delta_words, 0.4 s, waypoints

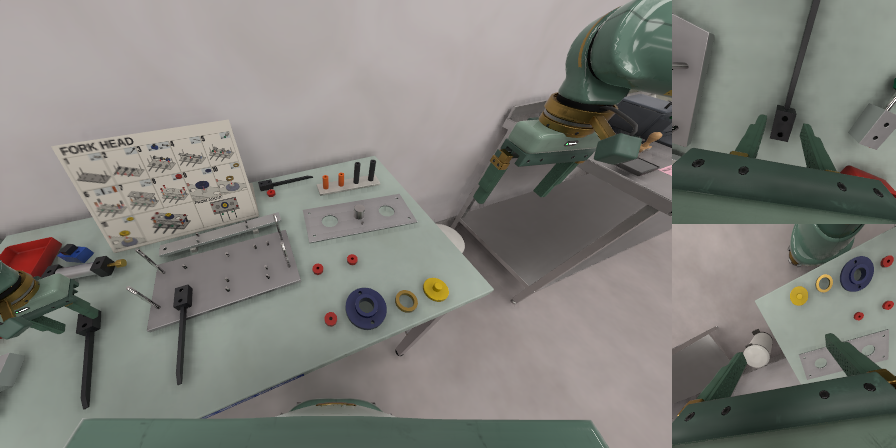R 315 263 306, 0 100 0, -99 0 -14, 110. L -570 505 165, -1 100 -1, -83 -1 -55, 48. Base. Head 0 49. Camera 555, 0 75 66, 100 0 0

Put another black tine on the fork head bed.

R right 0 L down 30 tipaway 0
